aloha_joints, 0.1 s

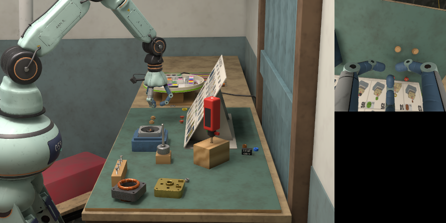R joints -34 37 98 -5 39 -30, 427 297 95, 1 1 -100, 39 92 1, 25, tips 0 -20 132, 18 10 133, -18 10 133. Torso joints 306. Base. Camera 614 -1718 693, -7 95 -29, 100 6 -2
[-0.595, 0.652, 1.715, -0.085, 0.685, -0.516, 0.17, 0.000, -0.020, 0.132, 0.018, 0.010, 0.133, -0.018, 0.010, 0.133, 0.306, 0.000, 0.000, 0.000]

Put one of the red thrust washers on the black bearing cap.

[-0.595, 0.654, 1.712, -0.085, 0.686, -0.521, 0.18, 0.000, -0.021, 0.133, 0.018, 0.010, 0.132, -0.018, 0.010, 0.133, 0.306, 0.000, 0.000, 0.000]
